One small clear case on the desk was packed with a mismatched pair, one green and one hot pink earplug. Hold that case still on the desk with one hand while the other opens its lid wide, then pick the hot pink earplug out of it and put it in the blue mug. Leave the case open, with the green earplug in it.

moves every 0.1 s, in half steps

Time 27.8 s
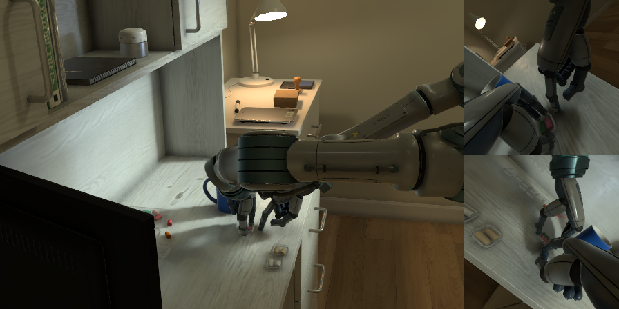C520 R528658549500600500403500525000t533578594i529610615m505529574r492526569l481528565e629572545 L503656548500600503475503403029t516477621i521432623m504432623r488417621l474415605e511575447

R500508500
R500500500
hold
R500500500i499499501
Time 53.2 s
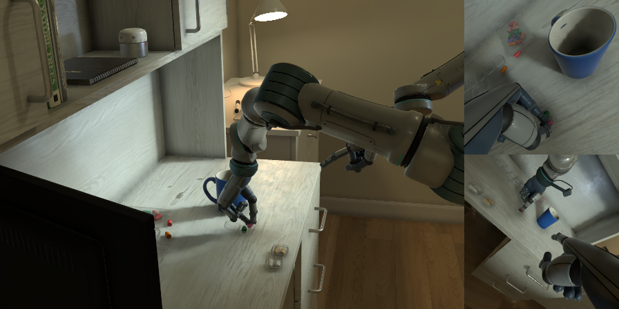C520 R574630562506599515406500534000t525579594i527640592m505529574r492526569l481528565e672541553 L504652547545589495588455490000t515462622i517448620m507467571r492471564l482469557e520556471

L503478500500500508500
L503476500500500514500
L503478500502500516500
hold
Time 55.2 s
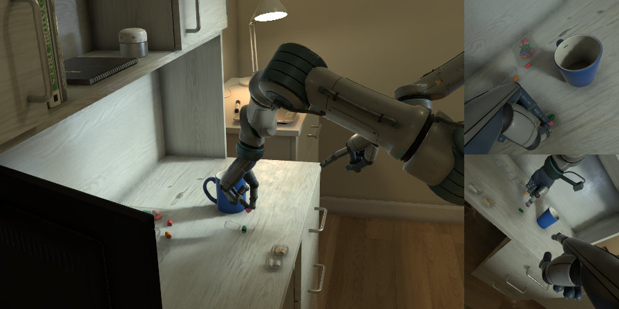C520 R574630562506599515406500534000t525579594i527640592m505529574r492526569l481528565e672541553 L504641549535594496593465488000t515462622i517448620m507467570r492471564l483469557e523548470

L493420527503510511500e508474494
L489432540506514517500e513478507
L487456551506518523500e517488519
L486476555508520524500
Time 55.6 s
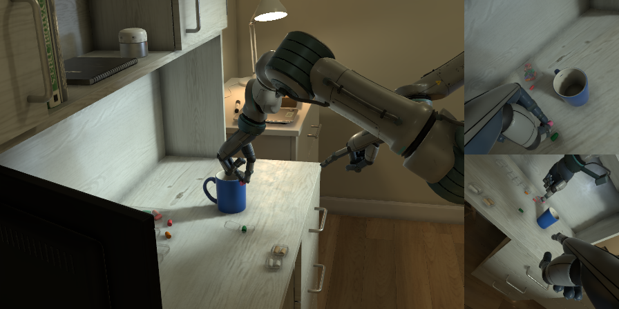C520 R574630562506599515406500534000t525579594i527640592m505529574r492526569l481528565e672541553 L501628558521598497595479476000t515462622i517448620m507467570r492471564l483469557e525544471

L486488555509522525500
L486494555509522525500
L484500554510520524500
L484504557510520524500
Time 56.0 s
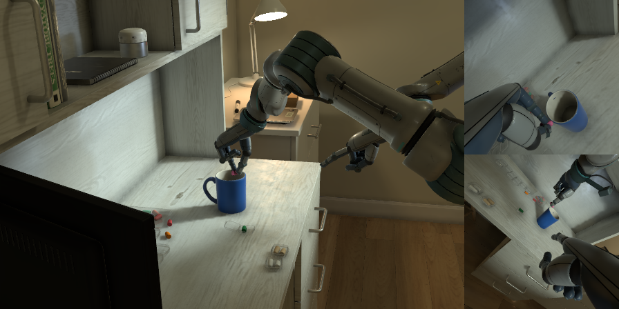C520 R574629562506599515406500534000t525579594i527640592m505529574r492526569l481528565e672541553 L497628571503600502592498460000t515462622i517448620m507467570r492471564l483469557e529545478

L484504554510520524500e512516528
L487504548509518522500e509518522
L488502541507516518500
L491502530506512514500
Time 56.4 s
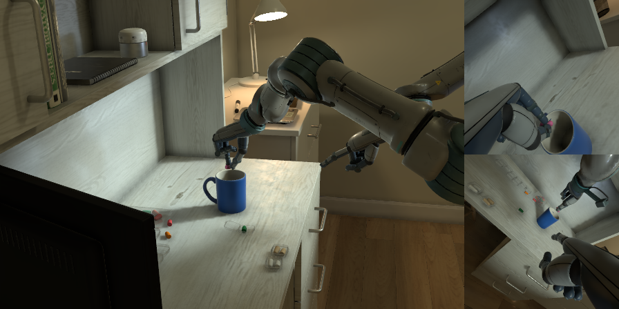C520 R574630562506599515406500534000t525579594i527640592m505529574r492526569l481528565e672541553 L493628581488599507585514448000t515462622i517448620m507467570r492471564l483469557e532549484

L493502519504508510500
L497500511503504506500
hold
hold
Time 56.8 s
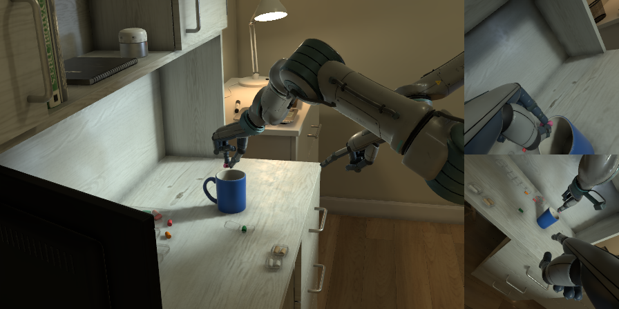C520 R574630562506599515406500534000t525579594i527640592m505529574r492526569l481528565e672541553 L493628583485598509583518447000t515462622i517448620m507467570r492471564l483469557e533549486

hold
hold
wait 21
L499512499
L500524497
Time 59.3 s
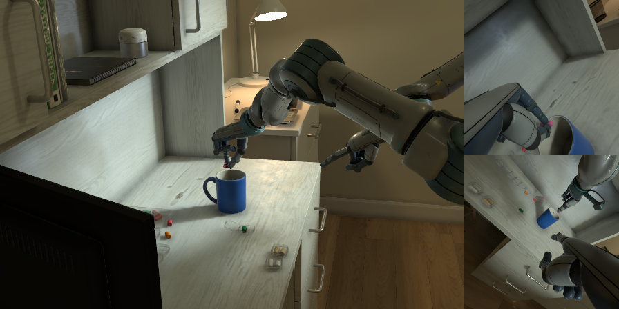C520 R574630562506599515406500534000t525579594i527640592m505529574r492526569l481528565e672541553 L492629583485598509583518447000t515462622i517448620m507467570r492471564l483469557e533550486

L500532497
L499534499
L499530499
L500522497
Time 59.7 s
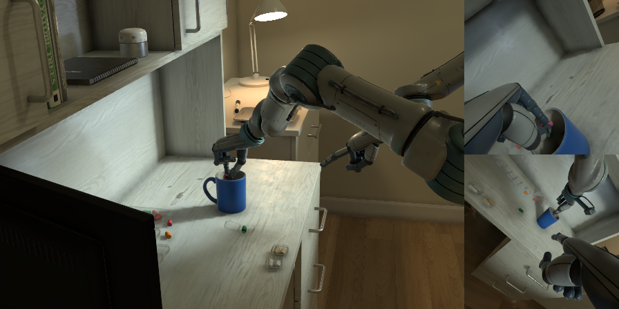C520 R574630562506599515406500534000t525579594i527640592m505529574r492526569l481528565e672541553 L492636582485598509583517447000t515462622i517448620m507467570r492471564l483469557e533552488

hold
L500502500
hold
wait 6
Lt501493497i501505498m500500502r500500501l501500502
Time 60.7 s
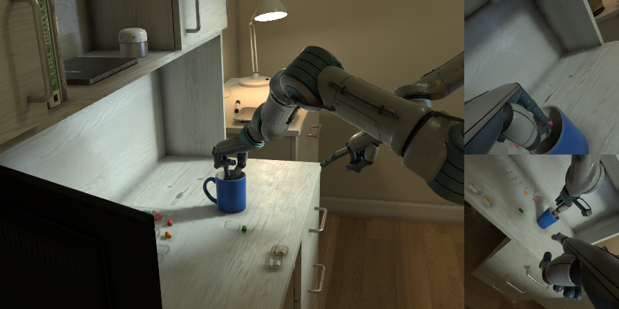C520 R574630562506599515406500534000t525579594i527640592m505529574r492526569l481528565e672541553 L492637582485598509583518447000t515462622i517448620m507467570r492471564l483469557e533553488

Lt501499499i500497501m500499508r500500503l501500506
Lt500506500i498489503m500498510r499499510l500499508
Lt500508500i498487503m499498513r499499508l500499508
Li498489502m499497510l500499506
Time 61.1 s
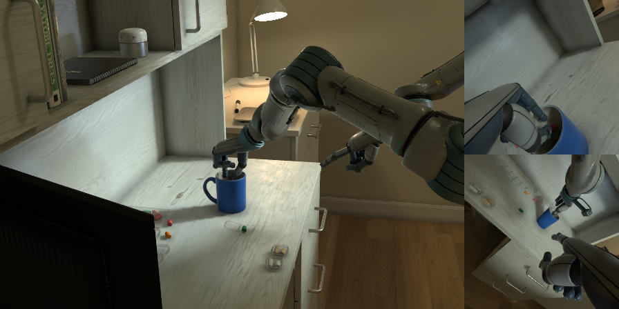C520 R574630562506599515406500534000t525579594i527640592m505529574r492526569l481528565e672541553 L492637582485598509583518447000t515466622i516439622m507466580r492470572l482469564e533553488

Li499495501r500499503
Lr500499503l500499502
Lr500499503l500499502
Lr500499503l500499502
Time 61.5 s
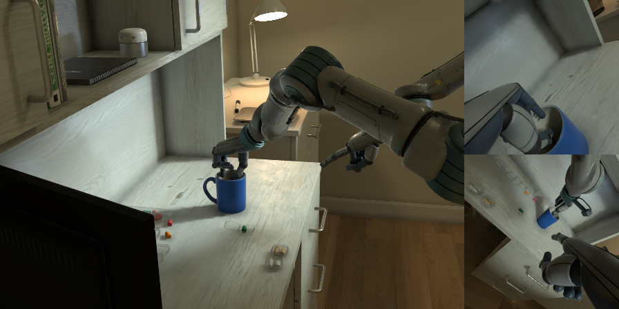C520 R574630562506599515406500534000t525579594i527640592m505529574r492526569l481528565e672541553 L492637582485598509583518447006t515470622i515434623m506464586r492469576l482468567e533553488

Ll500499504
hold
Ll500500502
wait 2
L500476500
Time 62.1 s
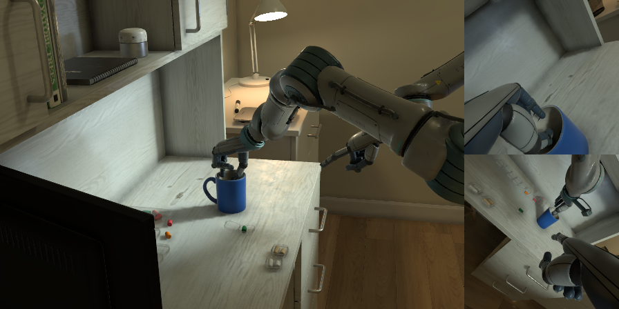C520 R574630562506599515406500534000t525579594i527640592m505529574r492526569l481528565e672541553 L492637582485598509583518447006t515470622i515434623m506464586r492469579l482468570e533553488

L503450497e495476482
L510430484e492460468
L521424467e493444455
L533432446500498500500e493436441
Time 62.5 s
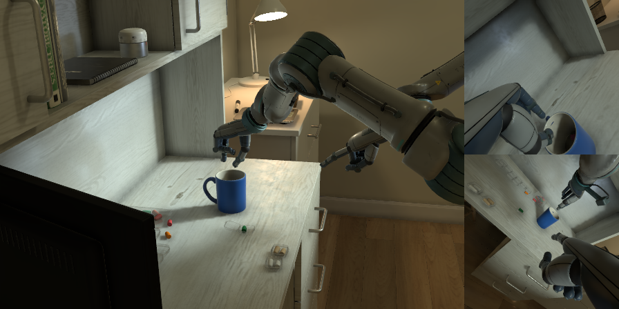C520 R574630562506599514406500534000t525579594i527640592m505529574r492526569l481528565e672541553 L495623579485598510583518447006t515470622i515434623m506464586r492469579l482468570e532544481

R500500500 L542452430e494440434
L544464428e496450432
L541472434e497460439
L533480446
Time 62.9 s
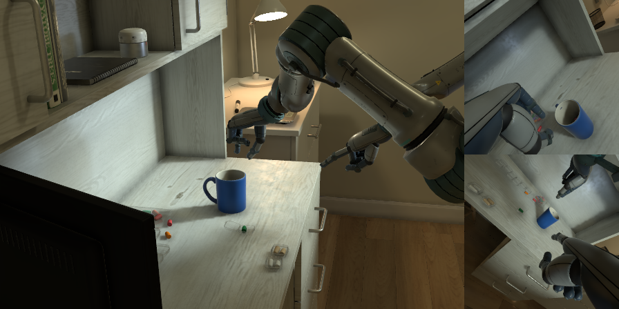C520 R574630562506599514406500534000t525579594i527640592m505529574r492526569l481528565e672541553 L504614564485598510583518447006t515470622i515434623m506464586r492469579l482468570e531533467

L523486461
L512494479
hold
hold
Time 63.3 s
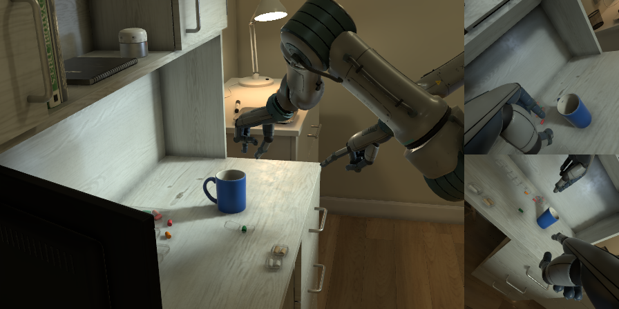C520 R574630562506599515406500534000t525579594i527640592m505529574r492526569l481528565e672541553 L507612559485598510583518447006t515470622i515434623m506464586r492469579l482468570e531530462

hold
hold
hold
hold
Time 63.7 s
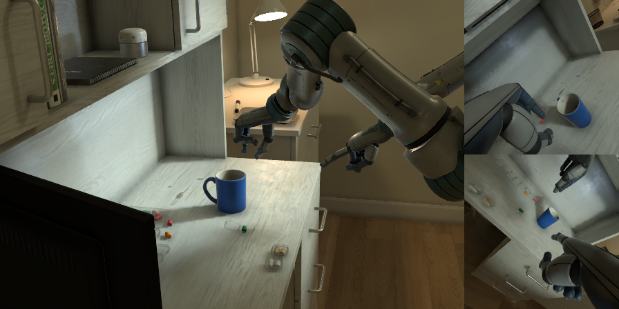C520 R574630562506599515406500534000t525579594i527640592m505529574r492526569l481528565e672541553 L507612559485598509583518447006t515470622i515434623m506464586r492469579l482468570e531530462

hold
hold
hold
hold
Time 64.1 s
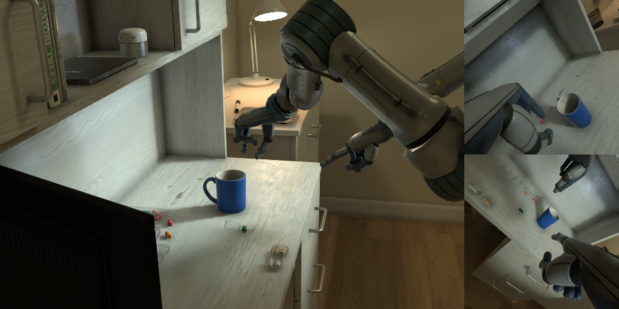C520 R574630562506599515406500534000t525579594i527640592m505529574r492526569l481528565e672541553 L507612559485598509583518447006t515470622i515434623m506464586r492469579l482468570e531530463

done
